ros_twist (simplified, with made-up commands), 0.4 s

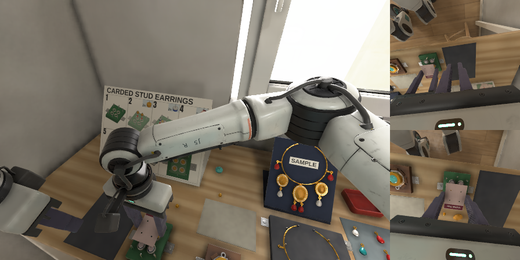R 368 81 65, 0 0 -100, 41 91 0, 57. L 348 226 158, 24 -10 -97, 39 92 0, 17. Base. Camera 157 -10 515, 80 -9 -60, -11 -99 0

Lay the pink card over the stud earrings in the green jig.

right_twist: {linear: {x: -0.025, y: 0.012, z: -0.038}, angular: {x: 0.00, y: 0.00, z: 0.02}}
right_gripper: {position: 0.056}
left_twist: {linear: {x: 0.000, y: 0.000, z: 0.000}, angular: {x: 0.00, y: 0.00, z: 0.00}}
left_gripper: {position: 0.017}
cmd_vel: {linear: {x: 0.000, y: 0.000}, angular: {z: 0.000}}
